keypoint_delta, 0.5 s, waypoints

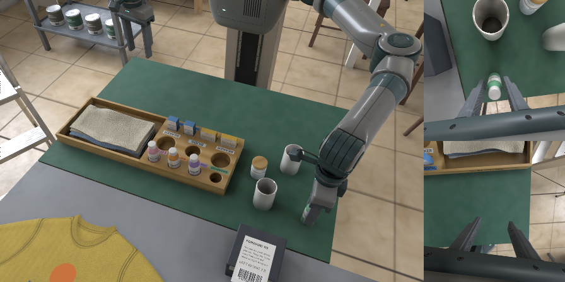R -236 651 975, 0 100 0, -84 0 54, 66. L 275 769 420, 0 100 0, 34 0 94, 45. Camera 1579, 1 76 65, 100 -2 0

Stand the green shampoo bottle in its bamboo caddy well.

R500500500 L499500500499500494503500505
